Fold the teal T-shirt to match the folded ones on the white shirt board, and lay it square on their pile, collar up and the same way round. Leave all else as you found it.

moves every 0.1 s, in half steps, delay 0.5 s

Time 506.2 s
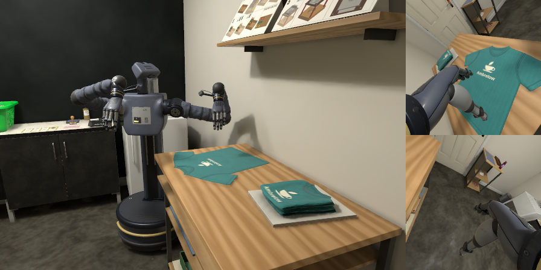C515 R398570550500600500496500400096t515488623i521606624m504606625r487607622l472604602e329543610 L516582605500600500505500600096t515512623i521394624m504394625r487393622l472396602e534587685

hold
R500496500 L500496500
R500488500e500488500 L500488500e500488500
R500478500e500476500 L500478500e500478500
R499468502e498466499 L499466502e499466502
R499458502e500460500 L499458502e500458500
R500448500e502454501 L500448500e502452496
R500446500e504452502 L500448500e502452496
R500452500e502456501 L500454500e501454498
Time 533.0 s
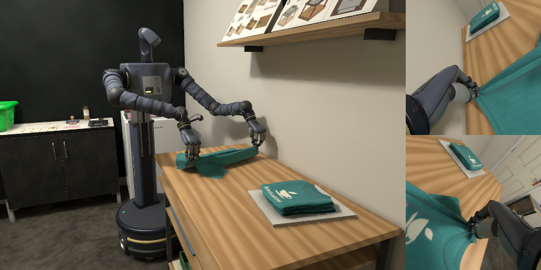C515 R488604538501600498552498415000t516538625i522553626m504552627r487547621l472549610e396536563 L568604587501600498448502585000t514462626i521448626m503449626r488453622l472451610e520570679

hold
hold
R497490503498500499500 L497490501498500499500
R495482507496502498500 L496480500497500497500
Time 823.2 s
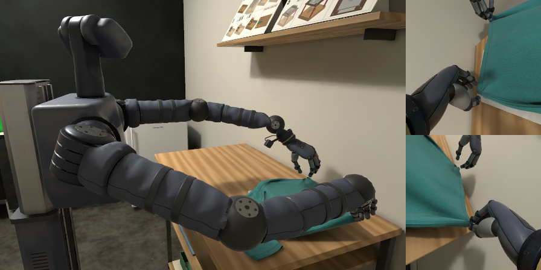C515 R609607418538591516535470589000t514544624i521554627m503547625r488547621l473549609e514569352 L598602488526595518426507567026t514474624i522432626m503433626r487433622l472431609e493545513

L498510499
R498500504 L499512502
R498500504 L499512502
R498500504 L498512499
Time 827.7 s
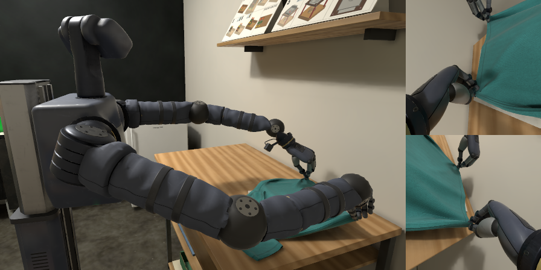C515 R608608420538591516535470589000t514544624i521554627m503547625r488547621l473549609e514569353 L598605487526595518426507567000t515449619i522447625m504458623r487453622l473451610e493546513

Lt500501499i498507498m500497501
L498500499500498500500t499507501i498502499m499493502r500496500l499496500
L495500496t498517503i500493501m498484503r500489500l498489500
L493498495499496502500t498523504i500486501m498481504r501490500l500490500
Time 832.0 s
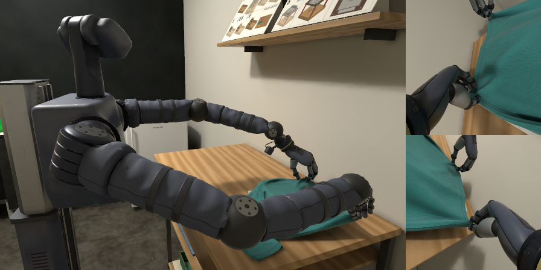C515 R608608420538591516535470589000t514544624i521554627m503547625r488547621l473549609e514569353 L596608485522596520420506560016t515470624i521438626m504438625r487438622l472437609e493545513

Lt500495500i501508499m500505500r500505500l500504500
Lt500495500i500508498m500506500r500505500l500505500
Lt500494500i500507498m500506500r500505500l501505500
Lt500492499i499504499m500506499r500505500l501505500
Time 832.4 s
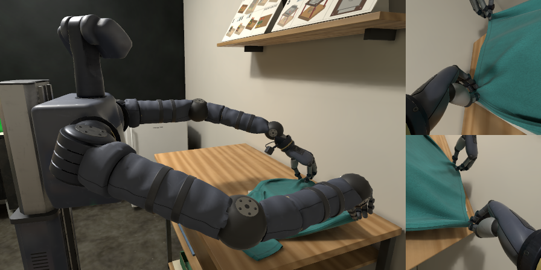C515 R608608419538591516535470589000t514544624i521554627m503547625r488547621l473549609e514569353 L596608484522596519420507560006t515465625i521443626m504444626r487444622l472442609e493545513

Lt501485495i499510496m500505497
Lt503469486i497519492m501510494l500502500
Lt506457476i497526487m501514491
Lt506455475i496525487
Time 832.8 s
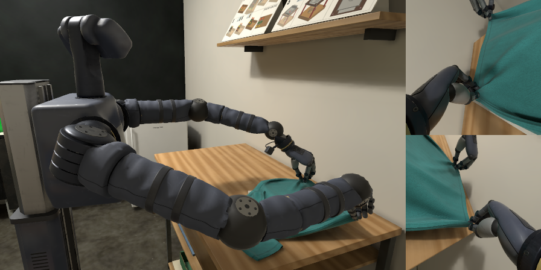C515 R608608420538591516535470589000t514544624i521554627m503547625r488547621l473549609e514569353 L596608485523595519420507560000t515463626i522447626m504448627r487450622l472447609e493545513

Lm500515491
L499504502t505456475m497515492
hold
hold
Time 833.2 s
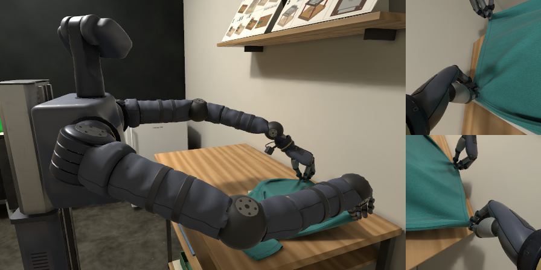C515 R608608420538591516535470589000t514544624i521554627m503547625r488547621l473549609e514569353 L596608485522595519420507560000t515462626i523449626m506447627r487453622l472451609e493545513

Lt507461477i496527486m502505497
hold
hold
hold
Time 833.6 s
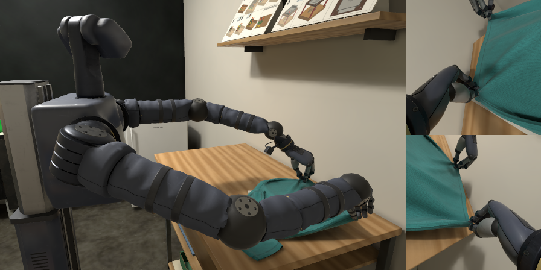C515 R608608420538591516535470589000t514544624i521554627m503547625r488547621l473549609e514569353 L596608485522596519420507560000t514457624i522447626m503457623r487453622l472451609e493545513

L500500500
L500496500
L502490501
L502484501
L500480500
L500482500
L500484500
L500488500
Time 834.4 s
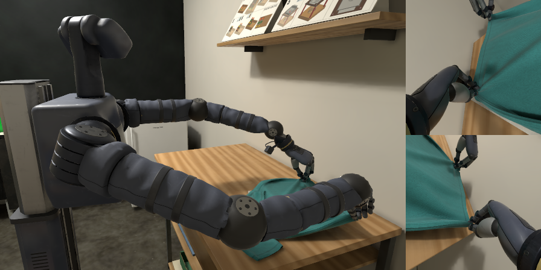C515 R609608420538591516535470589000t514544624i521554627m503547625r488547621l473549609e514569353 L596607485522596519420506560000t514457624i522447626m503457623r487453622l472451609e493544513

hold
L500498500
hold
L500500500
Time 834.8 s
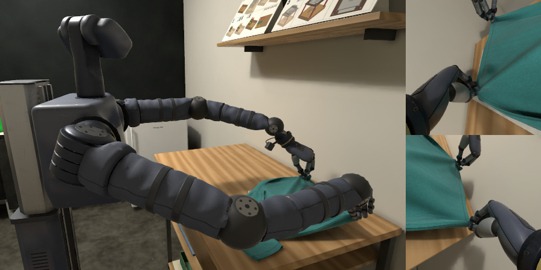C515 R609608420538591516535470589000t514544624i521554627m503547625r488547621l473549609e514569353 L596603485522596520420506560000t514457624i522447626m503457623r487453622l472451609e493542514

hold
R500498504 L498500504
R500496509 L499500508
R502494512 L497500512498502499500
R502494512 L496502514
R501496513 L496502514498502499500
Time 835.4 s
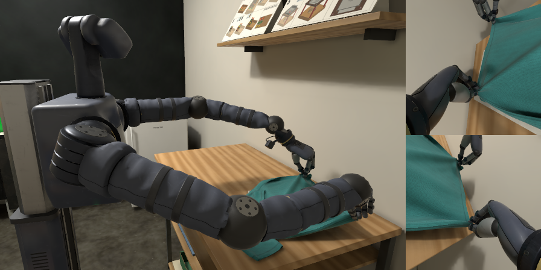C515 R609608420538591516535470589000t514544624i521554627m503547625r488547621l473549609e514569353 L596602485522596519420506560000t514457624i522447626m503457623r487453622l472451609e493542514

R502496516 L496500514
R502494516 L497500516498502499500
R502494516 L497502518498504499500
R501496518 L495502517e494500515
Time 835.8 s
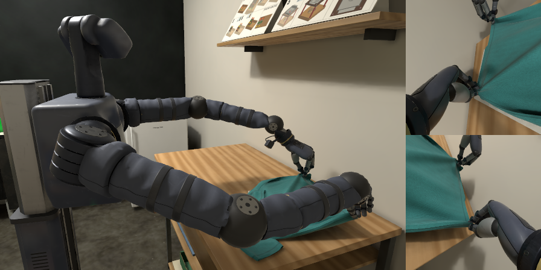C515 R609607421538591516535470589000t514544624i521554627m503547625r488547621l473549609e515568355 L596603486523596519421507560000t514457624i522447626m503457623r487453622l472451609e492543516

R501498518 L495502517499502497500e495496515
R501500518 L497502518499502497500
R501502518499498497500 L494504519
R501500518 L495504517498504499500
